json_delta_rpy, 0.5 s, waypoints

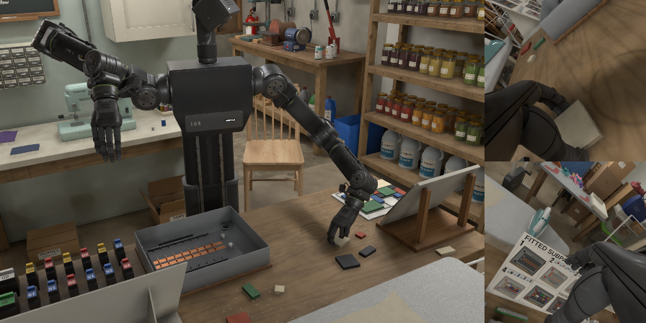R 490 -287 461, 0 0 -100, 100 0 0, 81, tips 13 -10 103, 18 89 104, 3 90 105, -11 90 102, -24 88 86. L 365 358 14, 0 -1 -100, -47 88 -1, 55, tips 13 -5 105, 20 -73 106, 6 -72 105, -8 -33 56, -18 -33 50. Base. Camera 1478 -191 837, -90 19 -41, 22 98 -3

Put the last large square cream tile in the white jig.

{"right": {"position": {"x": -0.1, "y": -0.2, "z": 0.0}}, "left": {"position": {"x": -0.4, "y": 0.7, "z": 1.8}, "rotation": {"roll": 0.1, "pitch": 0.0, "yaw": 0.0}, "grip": 0.46, "thumb": {"thumb_x": 0.9, "thumb_y": -13.7, "thumb_z": -1.0}, "index": {"index_x": -0.4, "index_y": 6.8, "index_z": -1.0}, "middle": {"middle_x": -0.5, "middle_y": 8.0, "middle_z": -1.0}, "ring": {"ring_x": 0.0, "ring_y": 0.0, "ring_z": -4.3}, "little": {"little_x": 1.0, "little_y": -1.0, "little_z": -3.6}}}
